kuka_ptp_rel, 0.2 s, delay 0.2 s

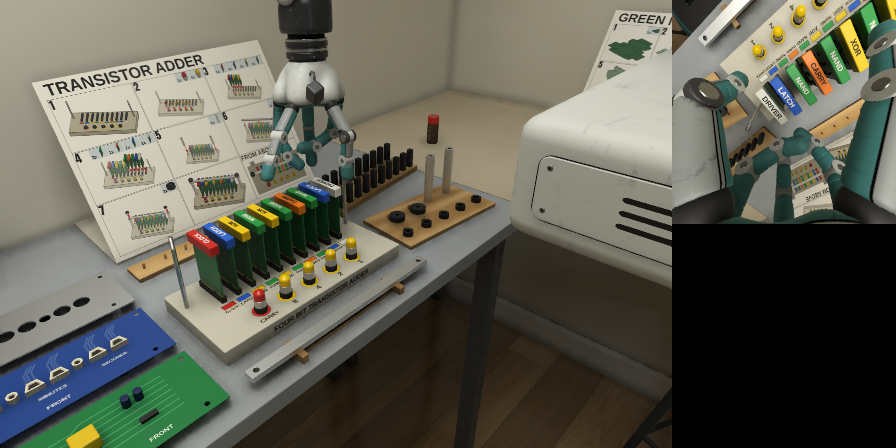R joints -1 41 102 7 41 -5, 577 35 141, -8 8 -99, 100 1 -8, 61, tips 0 -74 147, 111 -36 129, 12 16 146, -12 17 146, 16 5 117. Torso joints 783. Base. Camera 29 490 441, 64 -58 -50, -69 -72 -4

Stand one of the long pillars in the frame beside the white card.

PTP_REL {A1 1.66, A2 -2.92, A3 1.40, A4 -0.56, A5 1.70, A6 -1.61}
GRIP(56.5)
SET_thumb({thumb_x 0.0, thumb_y 13.0, thumb_z 0.0})
SET_index({index_x 1.4, index_y -1.5, index_z -0.1})
SET_middle({middle_x 1.2, middle_y 2.0, middle_z 0.0})
SET_ring({ring_x -1.2, ring_y 2.0, ring_z 0.0})
SET_little({little_x -75.2, little_y -25.1, little_z 37.6})
